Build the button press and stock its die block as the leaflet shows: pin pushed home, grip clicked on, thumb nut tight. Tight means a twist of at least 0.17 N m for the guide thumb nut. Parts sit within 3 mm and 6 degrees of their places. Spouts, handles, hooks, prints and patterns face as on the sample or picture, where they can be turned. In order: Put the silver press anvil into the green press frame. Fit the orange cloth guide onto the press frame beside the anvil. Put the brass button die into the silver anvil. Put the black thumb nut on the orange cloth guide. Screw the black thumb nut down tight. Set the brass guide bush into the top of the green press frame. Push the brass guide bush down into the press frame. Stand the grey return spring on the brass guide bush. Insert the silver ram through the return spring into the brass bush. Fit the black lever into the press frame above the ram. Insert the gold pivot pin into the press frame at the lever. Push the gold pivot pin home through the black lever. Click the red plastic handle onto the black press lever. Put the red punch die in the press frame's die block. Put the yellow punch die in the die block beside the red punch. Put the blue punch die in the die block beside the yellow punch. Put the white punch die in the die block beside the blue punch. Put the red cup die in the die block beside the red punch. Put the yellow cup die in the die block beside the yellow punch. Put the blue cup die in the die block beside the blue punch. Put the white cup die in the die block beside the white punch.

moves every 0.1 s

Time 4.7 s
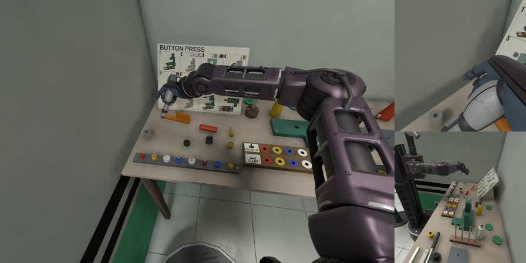C549 R468590352439575474461500592061t513489603i513589604m505537562r492534556l482532550e564551312

R484506491497499506500
R493502495
hold
hold
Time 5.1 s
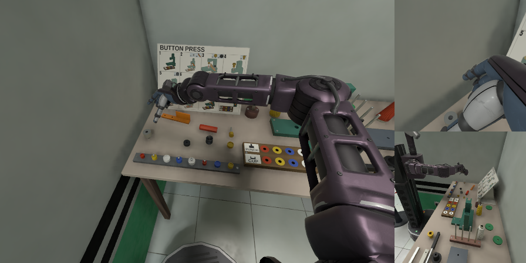C549 R463591350435571472460500592061t513489603i513589604m505537562r492534556l482532550e562554313

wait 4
R499499498
hold
hold
hold
R499504501500501500500t500508501i500493501
